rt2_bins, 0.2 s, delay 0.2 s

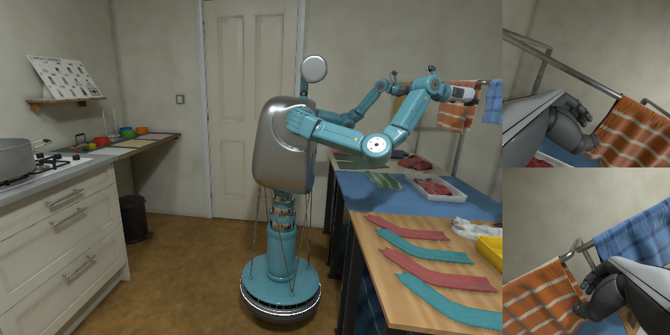R 668 -159 1264, 41 84 -35, 90 -44 0, 26, tips 15 26 124, 21 67 125, 4 67 125. L 669 159 1265, 40 -85 -35, -90 -43 1, 26, tips 15 -27 124, 21 -67 125, 4 -67 125. Base. Camera 72 -1358 1322, -17 94 -29, 98 18 0

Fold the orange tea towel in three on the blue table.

0 131 128 129 128 128 128 185 128 128 128 128 128 128 128 128 128 131 128 128 128 128 128 186 128 128 128 128 128 128 128 128 128 128 128 128
